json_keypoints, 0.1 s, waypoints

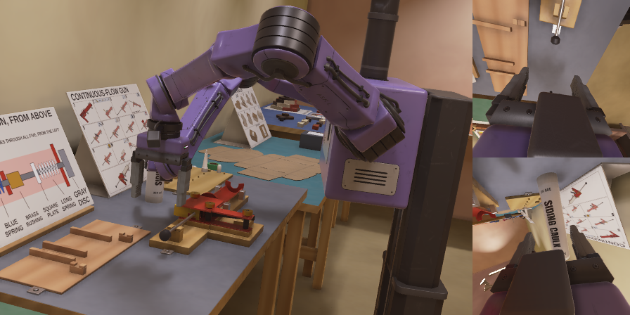R 530 -160 117, 28 -92 -29, 96 28 3, 73. L 461 210 145, -1 -1 -100, -98 19 0, 87. Base. Camera 228 1367 492, 7 -98 -21, -99 -10 12
{"right": {"points": [497.0, -50.6, 152.6, 485.5, -173.4, 116.1, 574.6, -147.5, 118.7]}, "left": {"points": [461.2, 211.0, 265.0, 407.8, 219.9, 145.2, 513.3, 199.8, 144.8]}, "base": [0.0, 0.0, 0.000]}

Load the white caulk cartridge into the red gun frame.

{"right": {"points": [501.3, -62.8, 148.9, 495.4, -186.9, 115.6, 583.0, -156.3, 115.2]}, "left": {"points": [462.2, 212.8, 265.1, 408.6, 220.7, 145.3, 514.1, 200.7, 144.9]}, "base": [0.1, 0.0, 0.001]}
